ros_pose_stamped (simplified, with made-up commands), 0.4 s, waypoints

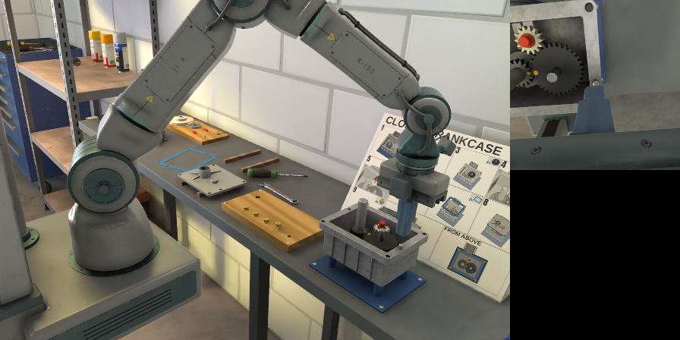R 462 -360 162, 0 1 -100, -3 -100 -1, 0. Base. Camera -214 -694 582, 61 68 -40, 75 -66 2
pose: {position: {x: 0.4624, y: -0.3599, z: 0.1619}, orientation: {x: -1.000, y: 0.014, z: -0.001, w: 0.003}}
gripper: {position: 0.0000}
base: {forward: 0.0000, left: 0.0000, turn_left: 0.000}

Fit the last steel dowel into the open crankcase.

pose: {position: {x: 0.4631, y: -0.3597, z: 0.1652}, orientation: {x: -1.000, y: 0.018, z: 0.000, w: 0.003}}
